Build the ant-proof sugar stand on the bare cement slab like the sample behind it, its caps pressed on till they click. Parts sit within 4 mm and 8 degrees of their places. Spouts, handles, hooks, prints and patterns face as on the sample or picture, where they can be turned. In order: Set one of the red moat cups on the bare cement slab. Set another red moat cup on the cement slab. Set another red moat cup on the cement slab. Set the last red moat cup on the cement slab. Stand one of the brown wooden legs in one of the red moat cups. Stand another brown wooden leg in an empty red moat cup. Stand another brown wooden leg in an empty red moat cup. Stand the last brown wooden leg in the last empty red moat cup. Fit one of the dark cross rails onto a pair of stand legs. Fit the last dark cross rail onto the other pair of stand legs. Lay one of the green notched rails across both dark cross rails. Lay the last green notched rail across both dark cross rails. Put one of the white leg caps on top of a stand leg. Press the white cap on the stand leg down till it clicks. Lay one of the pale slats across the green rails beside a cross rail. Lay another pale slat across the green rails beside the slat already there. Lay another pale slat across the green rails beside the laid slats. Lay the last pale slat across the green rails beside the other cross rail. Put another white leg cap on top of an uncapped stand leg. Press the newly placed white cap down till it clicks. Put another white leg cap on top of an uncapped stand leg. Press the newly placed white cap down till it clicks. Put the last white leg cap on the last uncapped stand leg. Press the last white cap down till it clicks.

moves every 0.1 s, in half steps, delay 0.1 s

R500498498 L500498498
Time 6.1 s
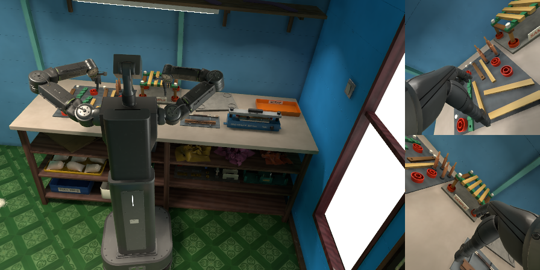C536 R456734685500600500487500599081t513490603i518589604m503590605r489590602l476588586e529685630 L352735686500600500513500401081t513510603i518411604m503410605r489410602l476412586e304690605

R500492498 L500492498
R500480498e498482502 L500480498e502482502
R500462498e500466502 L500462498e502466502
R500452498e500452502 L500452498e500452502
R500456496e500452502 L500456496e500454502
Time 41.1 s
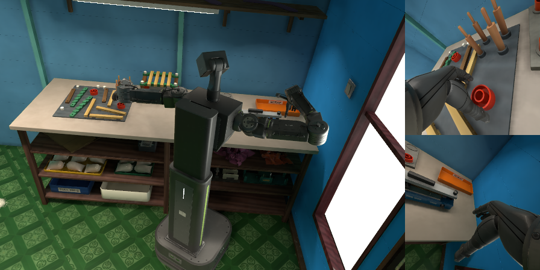C536 R640725627500600500553500585081t513490603i518589604m503590605r489590602l476588586e642693533 L377780720500600500573500432077t513506605i518416605m503416605r489416603l476416588e407714632

L501516498t500496500i500505500m500504500r500504500l501516504
L503532499499500502500
L503538499t500496500i500505500m500504500
L502530501t500497500i500504500m500505500r500504500l500508501
L500518500t500496500i500505500m500505500r500504500l500506500
Li500505500m500505500l500505500
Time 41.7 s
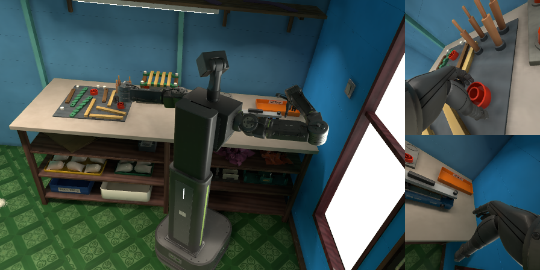C536 R640725627500600500553500585081t513490603i518589604m503590605r489590602l476588586e642693533 L377785720499600500573500432067t513501605i517422605m503421605r489420603l477432592e407715634

Lt500497500i500505500m500505500r500504500l500505500
Lt499497500i500505500m500505500r500504500l500505500
Lt499497500i500505500m500505500r500504500l500505500
Lt500497500i500505500m500505500r500504500l500505500
Lt500497500i500505500m500505500r500504500l500505500
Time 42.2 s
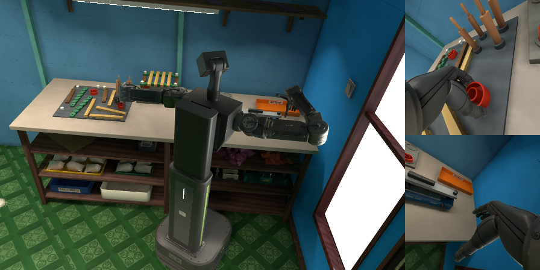C536 R640725627500600500553500585081t513490603i518589604m503590605r489590602l476588586e642693533 L377786720499600500573500432053t512496605i517431605m503429605r489427603l477441592e408715635

Lt500502500i501500500m500505500r500505500l500505500
Lt500501500m500501500r500505500l500502500
L502494496t500495500i500502500r500507500l500490500
L501480498t501488500i499505500m500500499e498504488
L501458498t501485499i499507499m500502499
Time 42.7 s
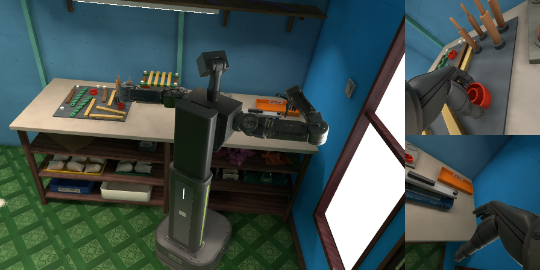C536 R640725627500600500553500585081t513490603i518589604m503590605r489590602l476588586e642693533 L377786720499600500573500432053t512497605i518432605m503432606r489433603l477444592e407715635

L499434497t501488499m500504499
L500414496t500488499i500508499m500506499r500502500l500501500
L502390496
L501374498e495488482
L501368498
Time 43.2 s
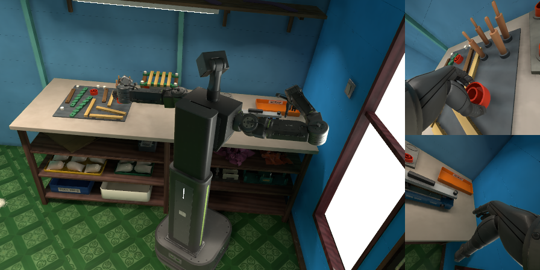C536 R640725627500600500553500585081t513490603i518589604m503590605r489590602l476588586e642693533 L377773720500600500573500432049t513494604i518432605m503432605r489437603l477436592e406713630

L499372497
L501384498
L501402498
L501436498
hold
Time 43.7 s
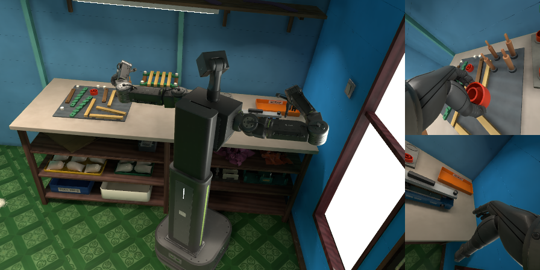C536 R640725627500600500553500585081t513490603i518589604m503590605r489590602l476588586e642693533 L377747720500600500573500432049t513494604i518433605m503432605r489438603l477437592e406710629

hold
L501496498
hold
hold
B501499496
Lt499488499 B503497487
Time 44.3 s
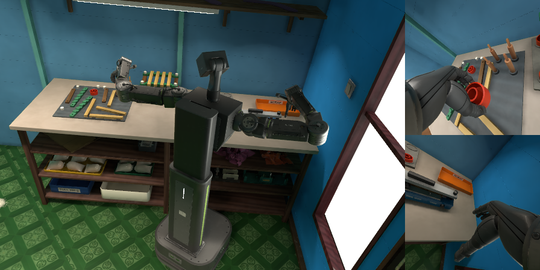C536 R640725627500600500553500585081t513490603i518589604m503590605r489590602l476588586e642693533 L377743720499600500573500432049t513494604i518433605m503432605r489438603l477437592e406709629

B506494473
B509490458
L505496498r500502499 B512487446
B514484437
B515483431
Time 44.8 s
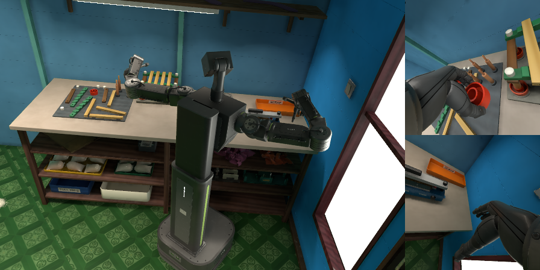C536 R653725610500600500565500576081t513490603i518589604m503590605r489590602l476588586e642693514 L406743739500600500563500422049t512494604i518433605m503432605r489438602l477437592e425709648

B515482427
B515482427
B515483431
B514485437
B512487446
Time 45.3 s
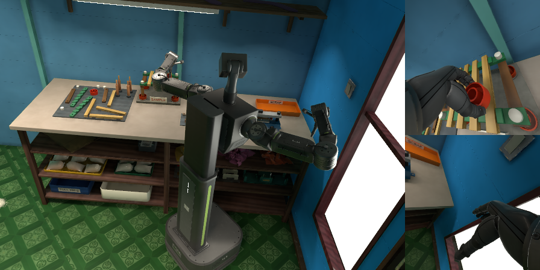C536 R671725573500600500583500556081t513490603i518589604m503590605r489590602l476588586e634693484 L467743763499600500540500408049t512494604i518433605m503432605r489438602l477437592e460709671

B509490458
B506493471
B503497486
hold
hold
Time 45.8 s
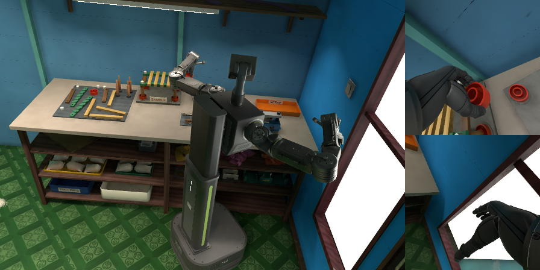C536 R676725556500600500589500546081t513490603i518589604m503590605r489590602l476588586e630693474 L495743768499600500529501404049t512494604i518433605m503432605r489438602l477437592e474709676

hold
hold
hold
hold
hold
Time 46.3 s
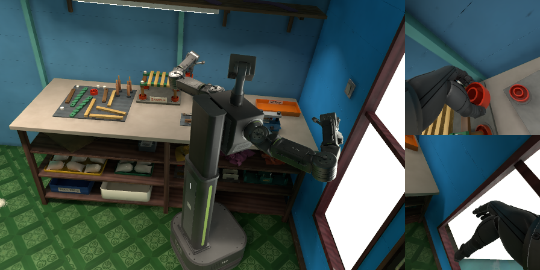C536 R675725557500600500589500546081t513490603i518589604m503590605r489590602l476588586e630693475 L494743769499600500529500404049t512494604i518433605m503432605r489438602l477437592e474709676

L518506502500502500500e505492505
L541516505500504500500e512484515
L564526511500508500500e521484524
L578532513500508500500
L592540515500512500500
